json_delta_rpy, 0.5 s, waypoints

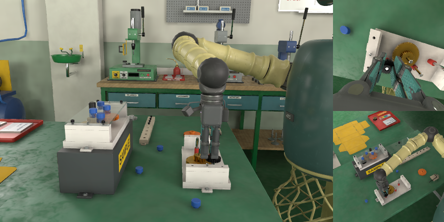R 561 226 943, 0 0 -100, -14 -99 0, 23. Base. Camera 762 1029 1271, -9 -97 -25, -100 9 2

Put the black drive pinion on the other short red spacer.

{"arm": {"position": {"x": -0.4, "y": -0.3, "z": -33.5}, "rotation": {"roll": 0.1, "pitch": 0.0, "yaw": 0.0}, "grip": 0.12}}
